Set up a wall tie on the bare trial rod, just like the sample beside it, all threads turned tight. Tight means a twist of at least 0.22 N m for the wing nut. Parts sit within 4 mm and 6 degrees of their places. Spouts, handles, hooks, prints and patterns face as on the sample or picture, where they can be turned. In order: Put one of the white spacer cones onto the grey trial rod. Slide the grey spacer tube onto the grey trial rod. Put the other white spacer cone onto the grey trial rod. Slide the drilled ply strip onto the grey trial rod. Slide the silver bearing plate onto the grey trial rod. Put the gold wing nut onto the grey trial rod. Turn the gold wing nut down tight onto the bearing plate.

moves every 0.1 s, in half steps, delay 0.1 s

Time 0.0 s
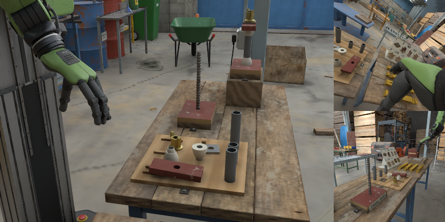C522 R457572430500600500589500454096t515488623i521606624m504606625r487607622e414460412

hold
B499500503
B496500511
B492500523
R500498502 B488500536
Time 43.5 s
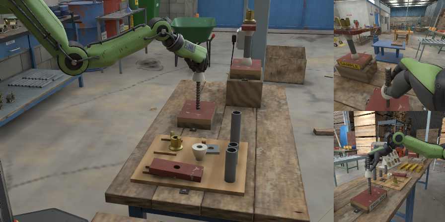C522 R527588562514585551597499475006t515533624i515563625m506545563r490543556e428564517

R500588498
R500584498
R500574498
R502556500
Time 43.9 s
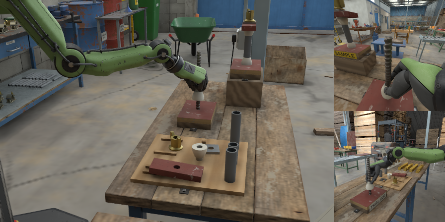C522 R527608562515585551597499475006t515533624i515563625m506545563r490543556e426566517

R500540498500500500500
R502524500
R500518498
R500510500
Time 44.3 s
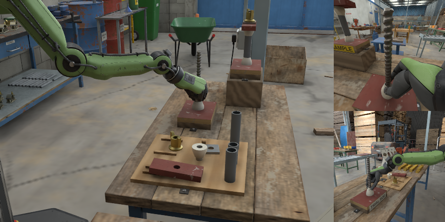C522 R527614562515585551597499475006t515533624i515563625m506545563r490543556e427565517

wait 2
Rt502514496i503486495
Rt501505499i501495499
Rt500499500i500501500
R500500500t499498500i499502500
Rt499497500i499503500
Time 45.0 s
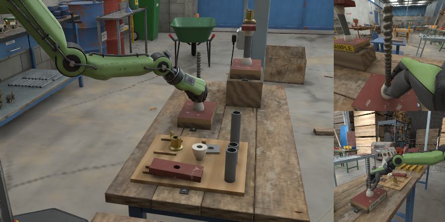C522 R527614561515585551597498475009t515531624i515565625m506545563r490543556e427565517

Rt500496500i500504500
Rt500493500i500506500m500500502r500499504
Ri500503500m500498507r500499505
Rm500499509r500500506
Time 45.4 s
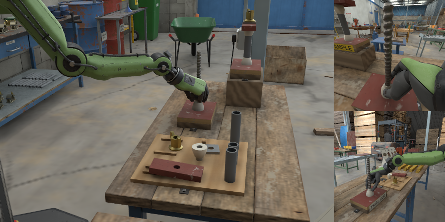C522 R527614561515585551597499475016t515526624i515570625m506545564r490542558e427565517

Rt500498500m500499507r500499506
Rm500500502
Rm500500502r500499503
R500498496t500497500i500502500m500500502
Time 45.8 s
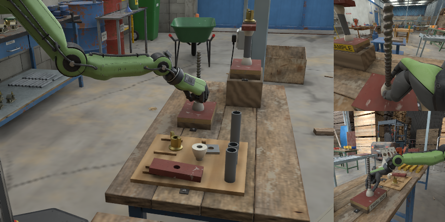C522 R527614561515585551597499475018t515524624i515570625m506543572r490541565e427565517

R496494480500504500500
R489490461500508500500t500496500i500503500m500501502r500500501
R487482437500512500500i500502500
R487478419500516500500
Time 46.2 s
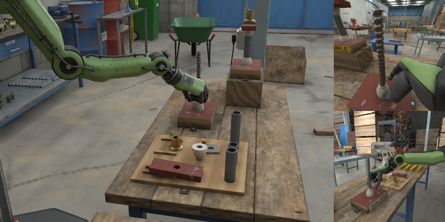C522 R525612554517585550595499470024t515520624i515574625m506544574r490541566e424568512

R495480402500520500500
R504484393500522500500
R511484386498526500500
R513484384498526502500
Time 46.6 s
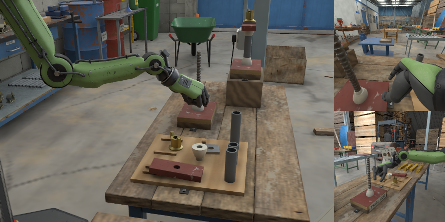C522 R526609533525585547590499456025t515519624i515574626m506544574r490541566e421570499

R513484384500528502500
R513484384500528500500
R514484382500528500500
R515484384498530502500
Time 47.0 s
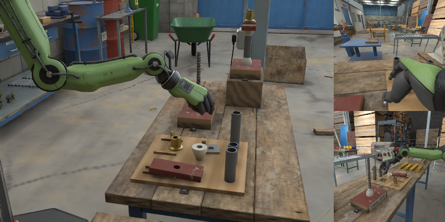C522 R528606512532585542581499441025t515519624i515574626m506544574r490541566e421569488

R513484384500530502500
R513484384500532500500
R512484382500532500500
R514482382498532500500
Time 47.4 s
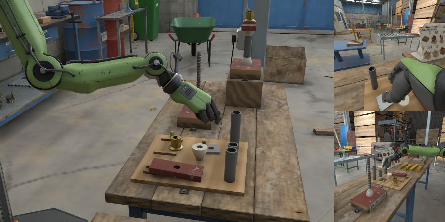C522 R531603485541585533564500423025t515519624i515574626m506544574r490541566e423563473

R515482384498534502500
R513484386500534502500
R512484394500532500500
R509486406500528500500
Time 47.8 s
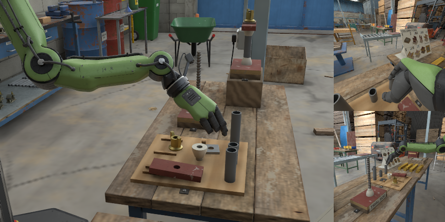C522 R535600462546586523544500410025t515519624i515574626m506544574r490541566e427557464

R508488429500522500500
R504492449500514500500
R501494474498508500500
hold
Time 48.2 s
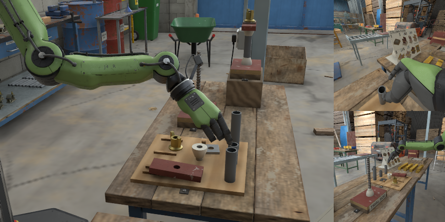C522 R536598451549586517534500406025t515519624i515574626m506544574r490541566e429554462

hold
hold
R504514502500496500500
R511530505500492500500
R515544508500488500500
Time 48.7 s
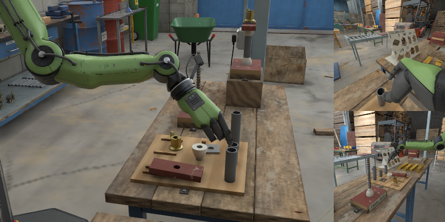C522 R536598451548586517534500406025t515519624i515574626m506544574r490541566e430554462

R517548508500486500500
R515546508500488500500
R513538507500490500500
R511528505500492500500
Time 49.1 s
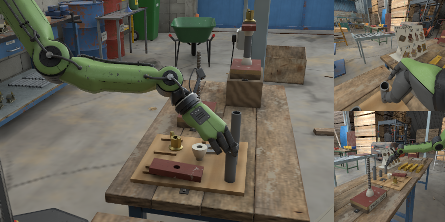C522 R539608453546586522542500409025t515519624i515574626m506544574r490541566e433554467

R509522505500494500500
hold
R500504500
hold
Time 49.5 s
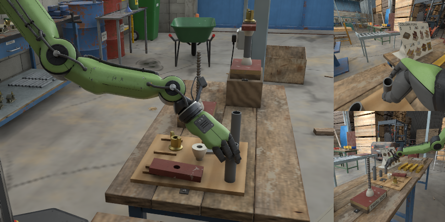C522 R541613454546586524546500411025t515519624i515574626m506544574r490541566e436554470

hold
R500498498t500502500i500499500
Rt501506499i501494499m500500499r500500499
R500498498t500504500i500496500m499500500r500499500
Rt500504500i500495500
